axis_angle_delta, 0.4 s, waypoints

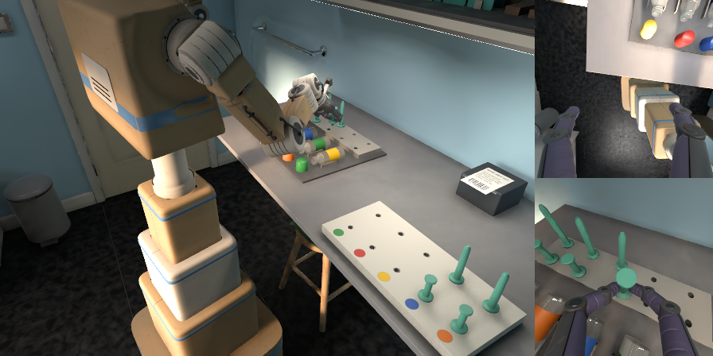R 581 -97 87, 69 14 -71, 20 -98 0, 12, tips 0 -13 146, 0 15 147. L 272 217 200, 0 0 -100, 0 -100 0, 126, tips 0 75 146, 0 -74 147. Base. Camera -325 -910 671, 49 66 -57, 78 -62 -4

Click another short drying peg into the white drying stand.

right position: -5.5 -13.4 2.4; rotation: -0.07 -0.01 -1.00 8.1; gripper: 0.0; thumb: 0.0 1.2 -0.5; index: 0.0 -1.9 -0.9
left position: 0.0 -0.1 0.0; rotation: 0.95 -0.32 0.01 0.1
base: 0.0 0.0 0.0
